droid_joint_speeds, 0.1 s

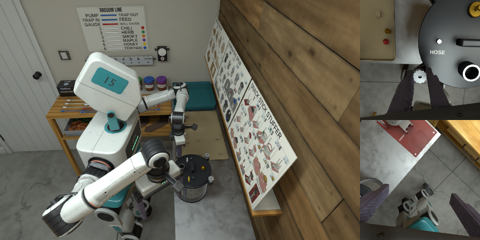R joints 162 50 -126 88 -49 115 -101, 359 -338 1294, 0 0 -100, -72 -70 0, 128. L joints 100 31 -83 118 -76 97 -71, 349 90 1053, 0 0 -100, 36 -93 0, 25. Torso joints 395. Base. Camera 481 -702 1997, -11 75 -66, 99 15 -1

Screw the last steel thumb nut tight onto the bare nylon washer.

[0.00, -0.01, 0.00, -0.01, 0.00, 0.00, 0.00, 0.00, -0.19, -0.01, 0.20, 0.00, -0.08, 0.15, -2.22, 1.00, -0.002, 0.000, 0.000, 0.00]
